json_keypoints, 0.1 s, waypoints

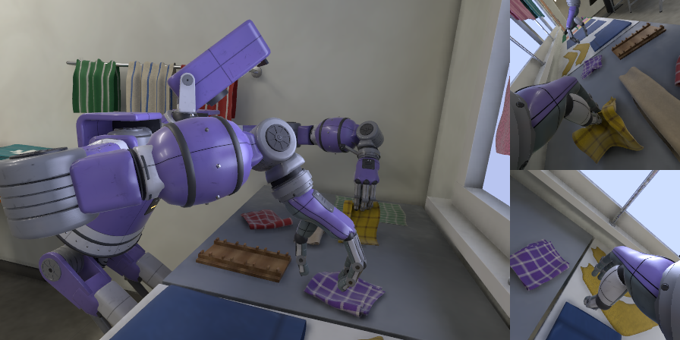R 514 -302 894, 0 0 -100, 100 -5 0, 45, tips 15 17 124, 21 77 126, 4 77 125, -13 77 122. L 601 161 875, 0 0 -100, 2 100 0, 0, tips 14 -39 126, 20 -54 126, 3 -52 127, -13 -47 122. Base. Camera 503 -798 1157, -22 95 -21, 97 23 6
{"right": {"points": [514.8, -302.1, 1014.2, 481.9, -300.9, 894.4, 546.7, -304.0, 894.1], "thumb": [14.8, 17.0, 124.1], "index": [21.1, 76.8, 125.5], "middle": [3.7, 77.0, 125.3], "ring": [-12.8, 77.0, 121.7]}, "left": {"points": [600.5, 160.3, 995.0, 600.8, 170.6, 875.0, 600.4, 150.6, 875.0], "thumb": [13.9, -39.1, 125.6], "index": [20.3, -54.0, 126.4], "middle": [3.3, -52.2, 126.8], "ring": [-12.6, -47.1, 121.6]}, "base": [0.0, 0.0, 0.000]}

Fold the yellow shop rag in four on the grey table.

{"right": {"points": [514.8, -303.1, 1012.9, 482.3, -301.9, 893.1, 546.3, -304.9, 892.8], "thumb": [14.9, 17.3, 124.1], "index": [21.0, 77.2, 125.5], "middle": [3.8, 77.1, 125.2], "ring": [-12.8, 77.1, 121.6]}, "left": {"points": [612.7, 152.8, 1015.0, 613.1, 163.2, 895.0, 612.2, 143.2, 895.0], "thumb": [18.4, -72.6, 110.7], "index": [19.4, -33.7, 117.3], "middle": [4.7, -40.6, 120.9], "ring": [-12.6, -47.3, 121.5]}, "base": [0.2, 0.0, 0.000]}
